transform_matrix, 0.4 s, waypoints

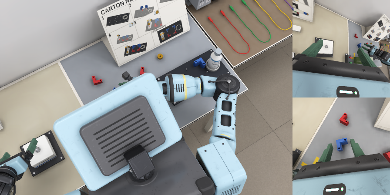R 558 -43 68, 50 51 -70, 71 -70 0, 56. L 376 360 288, 73 -25 -64, -1 -93 36, 110. Base. Camera 2 38 1331, 35 -14 -93, -36 -93 0
right matrix: 0.496 0.710 0.500 0.558 0.496 -0.704 0.508 -0.043 0.713 -0.004 -0.701 0.068; gripper: 0.056
left matrix: 0.688 -0.008 0.726 0.376 0.253 -0.935 -0.250 0.360 0.680 0.356 -0.641 0.288; gripper: 0.110
base: 0.000 0.000 0.000

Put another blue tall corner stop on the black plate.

right matrix: 0.497 0.709 0.500 0.577 0.496 -0.705 0.507 -0.025 0.712 -0.004 -0.702 0.018
left matrix: 0.688 -0.008 0.726 0.377 0.253 -0.934 -0.251 0.360 0.680 0.356 -0.641 0.288
